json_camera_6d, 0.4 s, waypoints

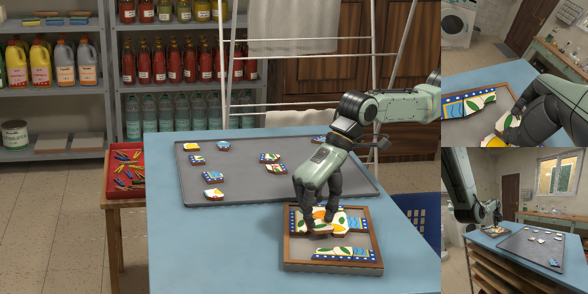R 222 160 1393, 5 95 32, -87 20 -46, 16, tips 19 31 149, 20 80 151, 8 54 76, -14 52 67. Base. Camera 758, 1 -92 -39
{"arm": {"position": [0.222, 0.160, 1.393], "rotation": [0.498, 0.258, -0.828, -0.866, 0.198, -0.459], "gripper": 0.016, "thumb": [0.019, 0.031, 0.149], "index": [0.020, 0.080, 0.151], "middle": [0.008, 0.054, 0.076], "ring": [-0.014, 0.052, 0.067]}, "base": [0.000, 0.000, 0.000]}

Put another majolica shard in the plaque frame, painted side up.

{"arm": {"position": [0.220, 0.169, 1.397], "rotation": [0.496, 0.225, -0.839, -0.866, 0.196, -0.460], "gripper": 0.001, "thumb": [0.021, 0.051, 0.144], "index": [0.023, 0.060, 0.145], "middle": [0.008, 0.053, 0.077], "ring": [-0.014, 0.052, 0.067]}, "base": [0.000, 0.000, 0.000]}
